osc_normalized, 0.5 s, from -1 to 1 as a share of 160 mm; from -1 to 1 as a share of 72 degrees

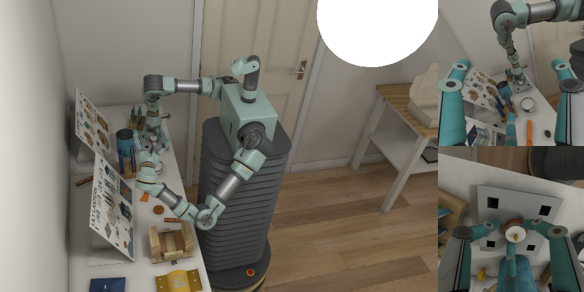R 391 -383 50, 1 3 -100, 32 95 3, 47, tips 0 -32 147, 28 15 146, -28 16 146. L 471 47 367, -18 -98 -7, -96 16 21, 142, tips 0 82 147, 71 -41 147, -71 -41 147. Base. Camera 625 1348 1491, -26 -72 -65, -96 27 9

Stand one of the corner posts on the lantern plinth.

[0.002, -0.001, 0.619, 0.000, 0.000, 0.000, 0.34, 0.000, 0.000, 0.000, 0.000, 0.000, 0.000, 0.000, 0.000, 0.000, 0.000, -0.002, 0.000, 0.000, 0.000, 0.000, -1.00, 0.000, 0.000, 0.000, 0.000, 0.000, 0.000, 0.000, 0.000, 0.000, 0.000, 0.000, 0.000]
